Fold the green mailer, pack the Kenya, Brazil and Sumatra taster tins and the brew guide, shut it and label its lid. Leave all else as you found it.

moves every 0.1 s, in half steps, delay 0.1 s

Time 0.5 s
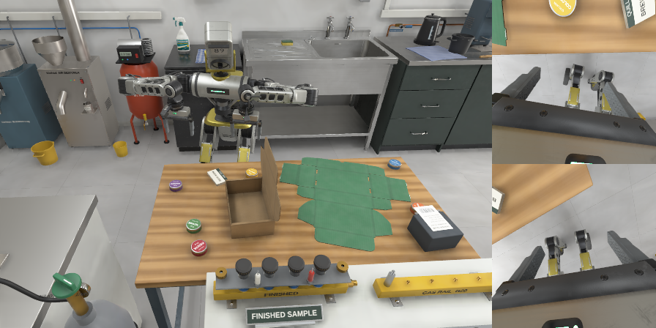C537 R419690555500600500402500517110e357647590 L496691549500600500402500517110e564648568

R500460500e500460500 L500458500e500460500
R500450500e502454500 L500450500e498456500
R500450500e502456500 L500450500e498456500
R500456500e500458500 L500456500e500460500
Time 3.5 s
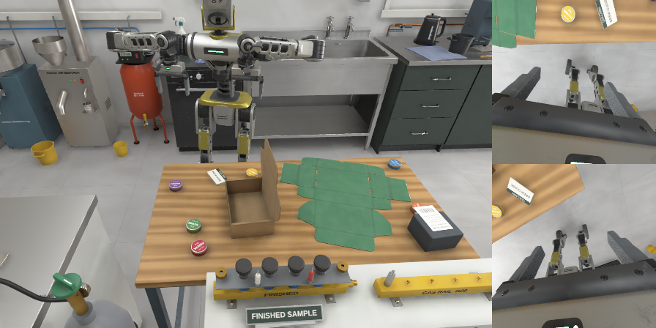C537 R419642555500600500402500517110e357598590 L496643549500600500402500517110e564599568

L502530482488496499500
L500548471480496500500
L499560465473498502500
L497564467469500504500
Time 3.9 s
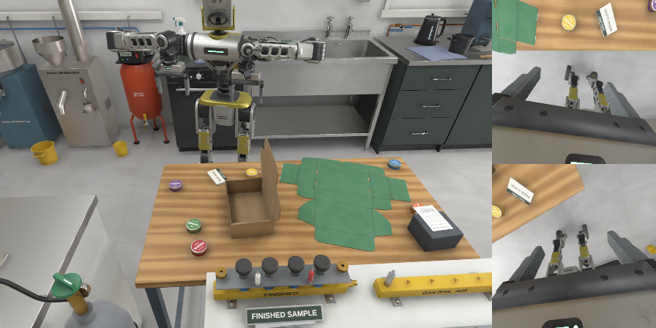C537 R419642555500600500402500517110e357598590 L496650545500599489401502515110e566603568

L494558472468502506500
L490548478472504506500e513532505
L491536486478504508500e507532504
L493522492487504505500
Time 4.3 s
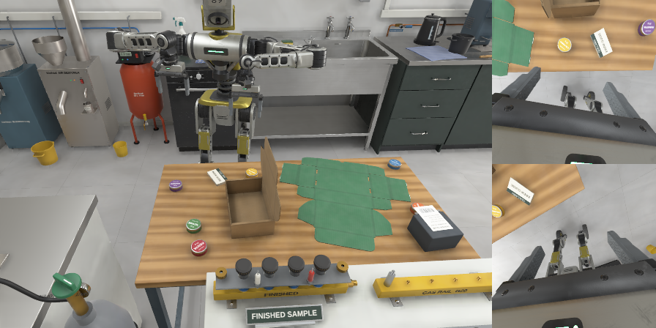C537 R419642555500600500402500517110e357598590 L494662539496595469401501517110e568610569

L496508497
L498502500
hold
hold
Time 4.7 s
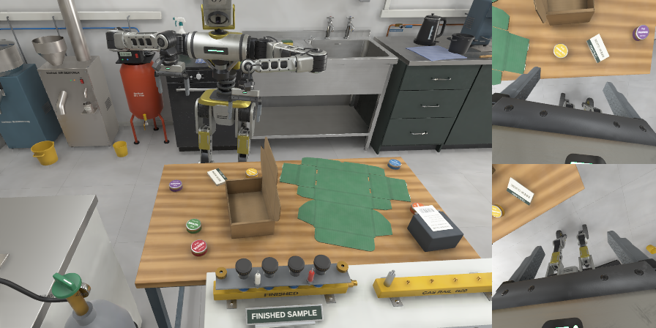C537 R419642555500600500402500517110e357598590 L494664538494593465402500518110e568611569

hold
R502500500
R507502504501502496500
R517504508504506491500
R526506514507510485500
R535508518510516480500e498506502
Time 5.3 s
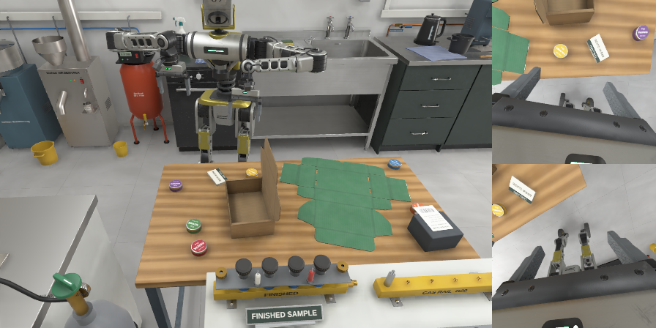C537 R421642556504600502402504520110e357599590 L494664538494593465402500518110e568610569

R546508524515520477500e495506503
R555504530520524472500e498506502
R566500534525530467500e496510501
R572494536530536463500e493512503
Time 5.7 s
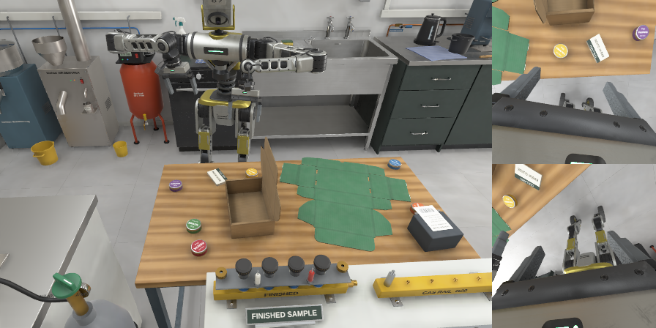C537 R432643561524596512409518537110e356600590 L494664538494593465402500518110e568611569

R578486539537542461500e493514503
R582476538546546458500e493514503
R583464534554552458500e493516503
R580452527564556460500e491518504
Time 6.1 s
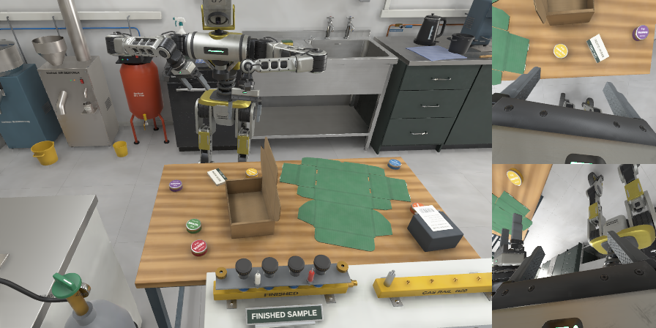C537 R449640569556579525433525570110e355603591 L494664538494593465402500518110e568611569

R576442516574560460500e491522504
R569434500582564460500e491522506
R561430482590566462500e491522506
R549432463599566466500e491518506
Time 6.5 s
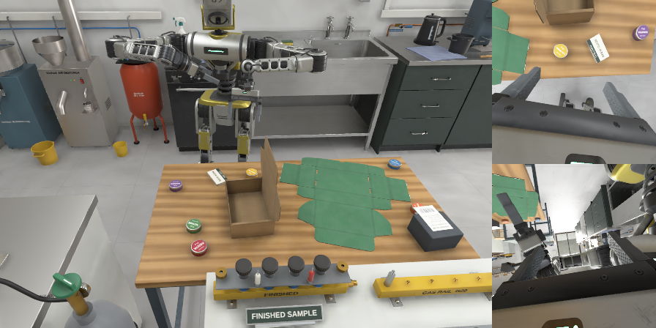C537 R465627571587543526476490597110e353607591 L494664538494593465402500518110e568611569

R534436446605566467500e492514507
R521444427607566467500
R507454416609564468500
R493468407609562466500
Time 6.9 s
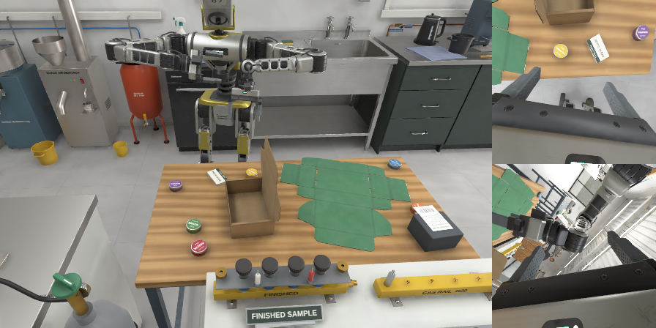C537 R471614559600509498508424565110e352610593 L494664538494593465402500518110e568611569

R481484404609562466500
R469502406609562466500
R457522411608562463500
R447544423606562463500e500506502
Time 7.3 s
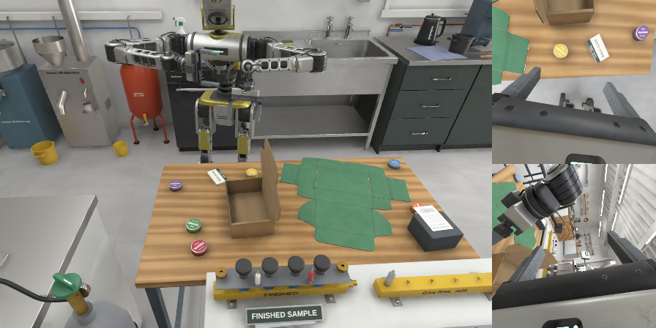C537 R466612539590503457496401486110e351611593 L494664538494593465402500518110e568611569

R440560436602562464500e500500502
R435570452595564465500e500498502
R430584471591564468500e497498504
R429588489586566471500e495500503
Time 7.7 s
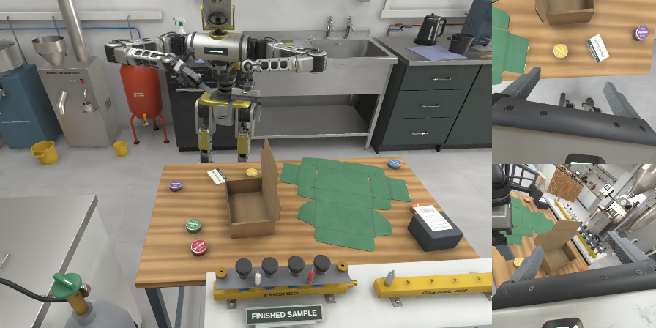C537 R454626527566525429453440435110e351611594 L494664538494593465402500518110e568611569

R429588506581566476500
R430588520574564481500e498500502
R432582533566562485500e500496502
R434572543559560490500
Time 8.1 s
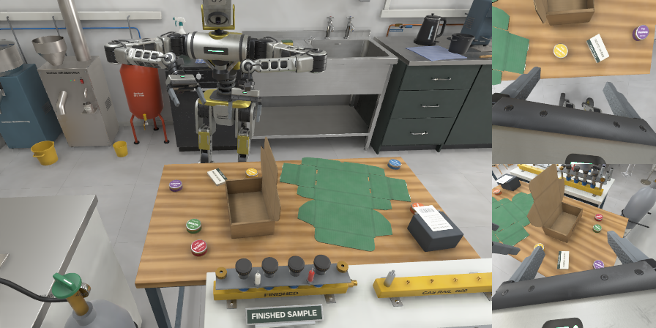C537 R438645529538559428417488446110e350611594 L494664538494594465402500518110e568611569

R439564548552558495500
R442554551546554497500
R448546552538548502500
R454536552534542503500
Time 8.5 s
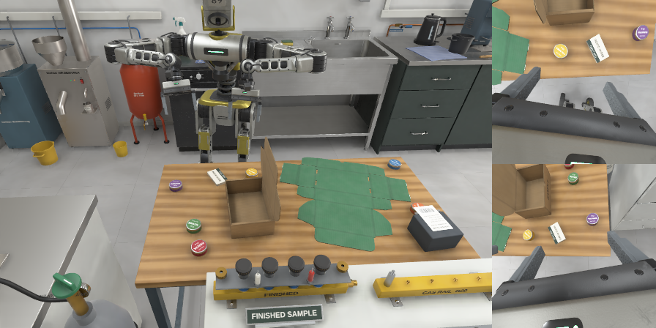C537 R425657539514582444402505484110e350612595 L494664538494593465402500518110e568611569

R462528547528536504500
R465520542523530505500
R472514535519524506500
R480510526513518505500
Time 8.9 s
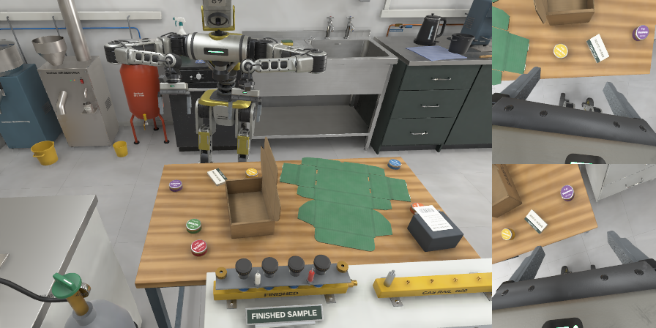C537 R417663549499591459401503510110e350612595 L494664538494593465402500518110e568611569

R486506518507512504500
R492504509505506503500
hold
R500500500500500500500
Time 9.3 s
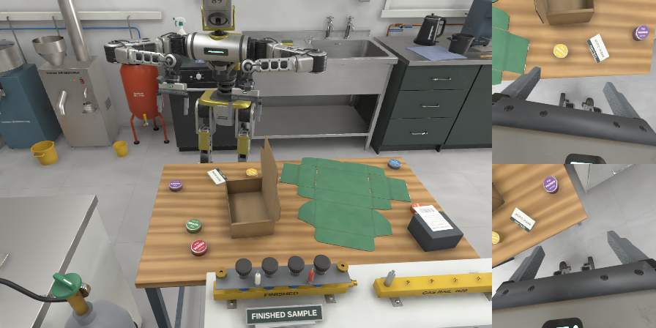C537 R415664552494593465402500518110e350612595 L494664538494593465402500518110e568611569

hold
hold
B500500501
B500500505
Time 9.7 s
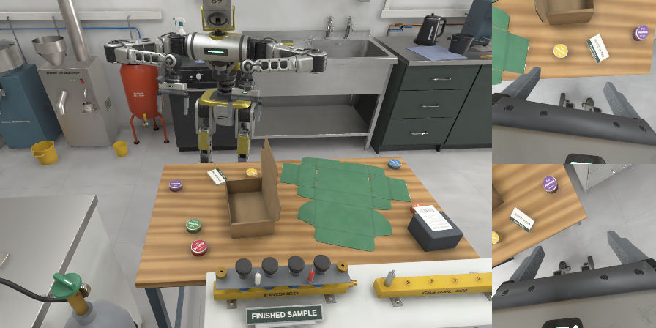C537 R415664552494593465402500518110e350612595 L494664538494593465402500518110e568611569

B500500511
B500500518
B500500525
L502500500 B500500533
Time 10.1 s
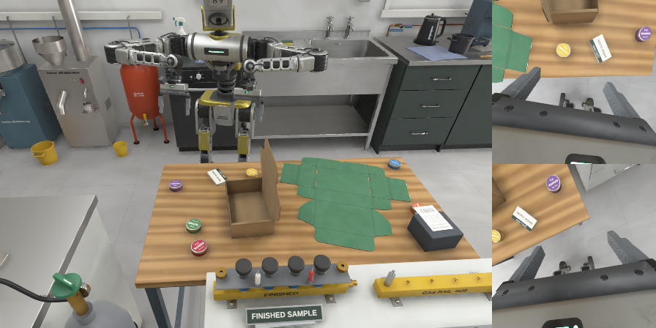C537 R418664551495593464401500514110e352612589 L498664540495593465401500514110e572611575

R502500498 B500500539
B500500546
B500500551
B500500557
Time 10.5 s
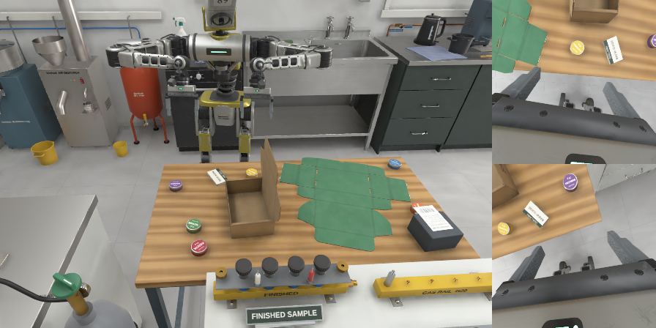C537 R431664545500593464400500501110e361612575 L511664545500593464400500502110e580611590

B500500562
L502500500 B500500567
B500500571
L500500500500498500500 B500500575
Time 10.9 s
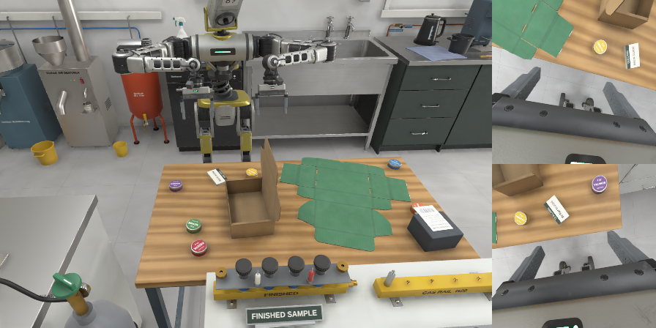C537 R450664541506593465402500482110e377612556 L529664555506593465402500483110e589611614

B500500579
R502500500 B500500581
L502500502 B500500583
B500500584
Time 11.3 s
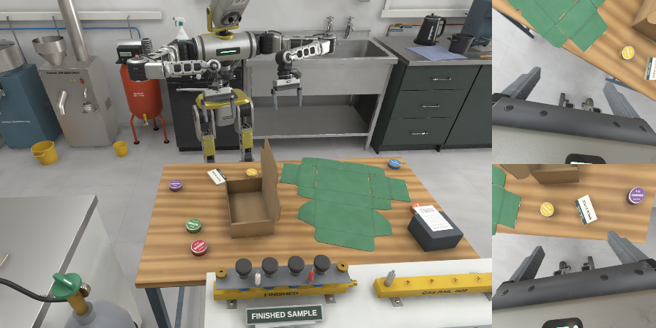C537 R475664541514593467408500460110e401612538 L548664573515593468409500459110e593611644

B500500585
B500500586
B500500586
B500500584
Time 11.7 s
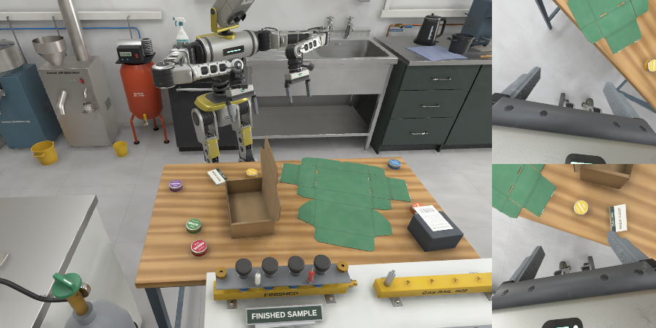C537 R501664547522593472422500438110e430612525 L564664597522593472422500437110e589611677

B500500582
B500500580
B500500578
B500500575
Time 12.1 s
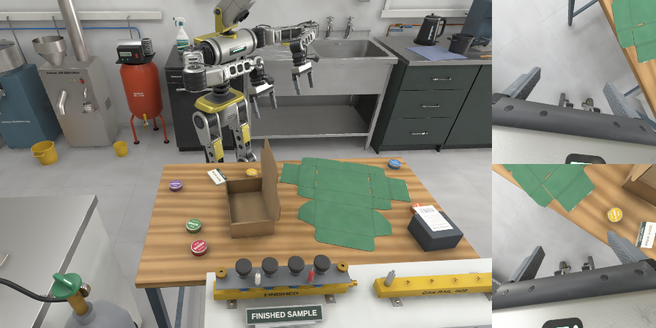C537 R524664559528593478439500421110e460612520 L572664622528593478440500420110e577611706

B500500571
L500500498 B500500566
B500500561
B500500556
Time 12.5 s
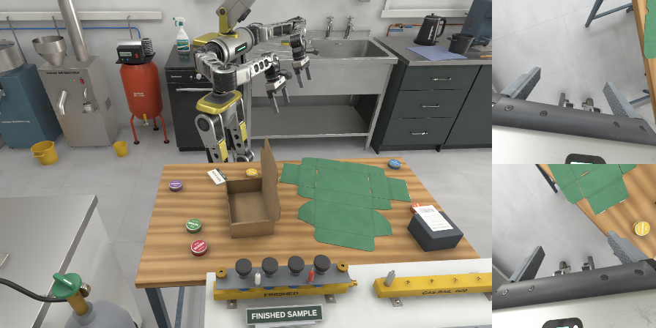C537 R540664573532593485457500410110e485612522 L575664645532593485457500410110e563611727

R498500500 B500500550
B500500544
R498500498 B500500538
B500500532
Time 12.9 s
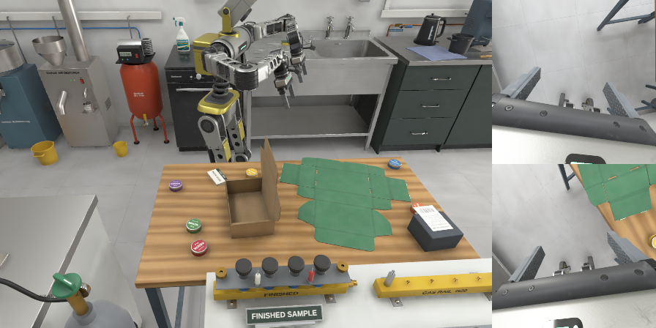C537 R550664585534593489470500405110e501612526 L574664661534593490471500404110e551611740

L500500498 B500500525
B500500517
R500500498 L500500498500502500500 B500500510
B501500504
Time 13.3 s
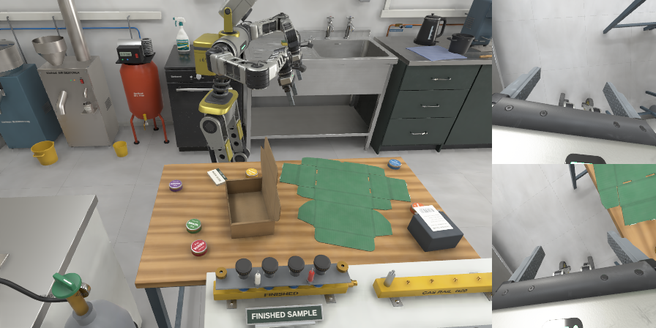C537 R554664591535593492477500403110e508612528 L572664668535593492477500403110e545611745

B505500500
R500500500 B511500499
B519500500
B527500500
